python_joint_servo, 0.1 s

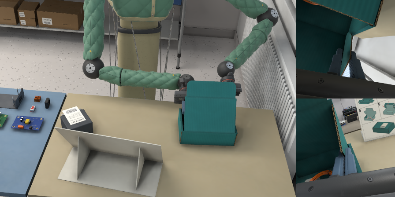R joints 31 7 -75 93 -53 -86 90, 721 167 964, 98 -18 -8, -19 -98 -7, 2. L joints 12 61 -40 118 -13 -43 81, 729 386 992, 92 -3 -38, 0 100 -7, 17. Torso joints 886. Base. Camera 2065 -172 2147, -77 9 -63, 8 100 4
right.servo_j([0.547, 0.129, -1.303, 1.623, -0.928, -1.496, 1.567])
right.gripper.move(0.002)
left.servo_j([0.205, 1.073, -0.704, 2.058, -0.224, -0.746, 1.414])
left.gripper.move(0.017)
torso.move(0.886)
base.move(0.000, 0.000, 0.000)

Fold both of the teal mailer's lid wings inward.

right.servo_j([0.548, 0.128, -1.304, 1.620, -0.931, -1.497, 1.566])
right.gripper.move(0.000)
left.servo_j([0.206, 1.073, -0.704, 2.060, -0.215, -0.749, 1.413])
left.gripper.move(0.024)
base.move(0.000, 0.000, 0.001)
